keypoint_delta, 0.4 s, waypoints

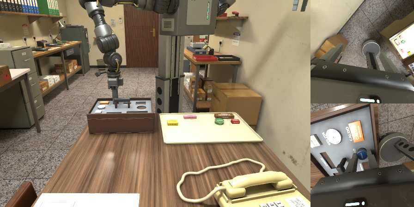R -207 373 985, 0 100 0, -5 0 100, 29. L 817 -78 1254, 0 100 0, -80 0 -60, 110. Base. Camera 489, 0 37 93, 100 0 0

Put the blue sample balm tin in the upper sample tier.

R500509500500500507500500492 L500500500 B500500500
